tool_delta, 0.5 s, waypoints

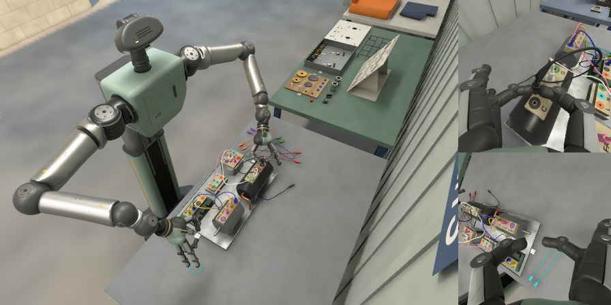R -147 998 476, 61 77 19, -11 32 -94, 22, tips 0 -21 129, 23 101 131, 0 19 130, -23 103 129. L 123 1085 886, -3 50 -87, -100 3 6, 6, tips 0 15 129, 23 -78 145, 0 -9 130, -23 -77 145. Base. Camera 1247, -3 75 66, 100 4 0

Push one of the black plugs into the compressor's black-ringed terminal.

R500500500500500500499t500501500i500503498m500500500r500500500 L481500497500501500494t500489493i500501499m500517489r500499499 B500500500
